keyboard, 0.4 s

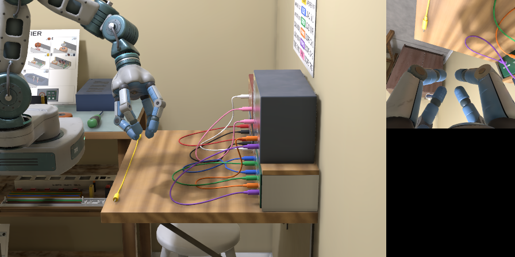R -123 431 1441, 23 80 -56, 86 -43 -27, 29, tips 0 -24 158, 24 0 157, 0 24 158, -24 0 158. Base. Camera 604, 0 29 96, 100 2 0

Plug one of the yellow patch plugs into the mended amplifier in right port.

> a51 f58 w2 e16
